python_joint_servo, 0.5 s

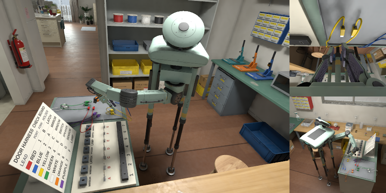R joints 42 105 101 91 46 96 -59, 215 -426 91, -20 51 -84, -93 -36 0, 22. Torso joints 614. Base. Camera 1217 -108 861, -84 -7 -54, -13 99 7
arm.servo_j([0.724, 1.832, 1.769, 1.593, 0.804, 1.667, -1.033])
arm.gripper.move(0.022)
torso.move(0.614)
base.move(0.000, 0.000, 0.000)

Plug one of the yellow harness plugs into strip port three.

arm.servo_j([0.771, 1.755, 1.833, 1.543, 0.876, 1.612, -1.005])
